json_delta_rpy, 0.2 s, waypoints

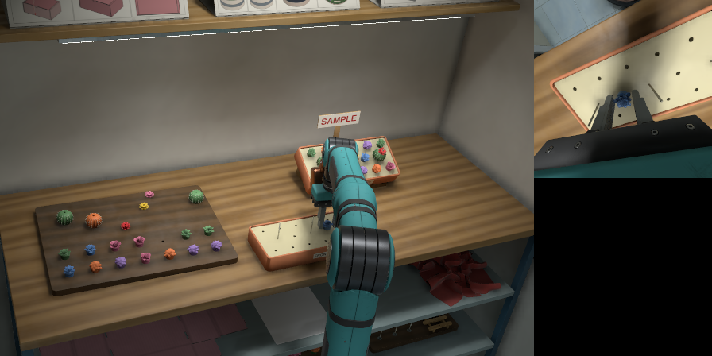R 686 -174 70, 0 0 -100, -1 100 0, 31. Base. Camera -756 440 1190, 81 -24 -54, -22 -97 10

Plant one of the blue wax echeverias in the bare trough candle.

{"arm": {"position": {"x": -0.2, "y": 0.5, "z": -5.3}, "rotation": {"roll": -0.1, "pitch": 0.0, "yaw": 0.0}, "grip": 0.26}, "base": {"forward": -0.1, "left": 0.0, "turn_left": 0.0}}
